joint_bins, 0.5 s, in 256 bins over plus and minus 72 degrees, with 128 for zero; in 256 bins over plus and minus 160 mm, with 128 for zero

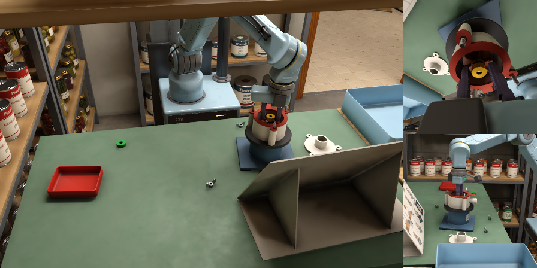R joints -10 34 14 75 -33 85 20, 603 186 144, 0 0 -100, -34 -94 0, 31. Torso joints 422. Base. Camera 1390 -173 721, -78 14 -61, 17 98 1

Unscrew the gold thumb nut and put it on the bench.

118 128 108 125 139 129 223 111 127 128 128 128
